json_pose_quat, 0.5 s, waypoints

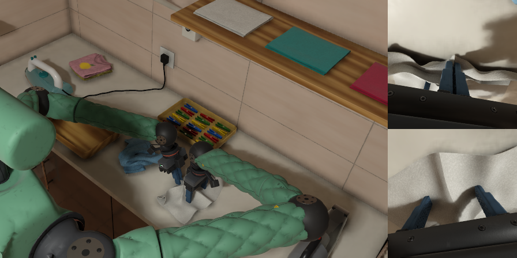R 699 -106 16, 0 0 -100, -100 1 0, 80. L 698 -22 20, 0 -38 -93, 100 -1 0, 2. Base. Camera -224 -679 1340, 61 41 -68, 62 -78 8
{"right": {"position": [0.699, -0.106, 0.016], "rotation": [0.002, 0.702, -0.712, -0.001], "gripper": 0.080}, "left": {"position": [0.698, -0.022, 0.020], "rotation": [0.136, 0.698, 0.690, -0.137], "gripper": 0.002}, "base": [0.000, 0.000, 0.000]}

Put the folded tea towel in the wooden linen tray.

{"right": {"position": [0.700, -0.105, 0.011], "rotation": [0.001, 0.702, -0.712, -0.001], "gripper": 0.070}, "left": {"position": [0.697, -0.022, 0.018], "rotation": [0.136, 0.697, 0.690, -0.137], "gripper": 0.004}}
